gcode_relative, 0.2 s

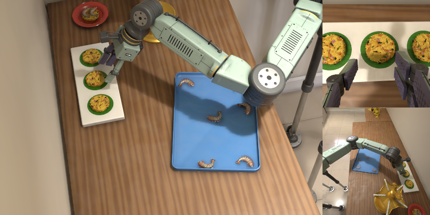R 846 115 890, 52 2 -85, 11 -99 5, 56. Base. Camera 695 1162 2106, 0 -59 -81, -100 5 -4

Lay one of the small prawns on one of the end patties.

G91 G1 X-52.9 Y4.3 Z3.4 A1.6 B7.2 C-3.7 S23.4
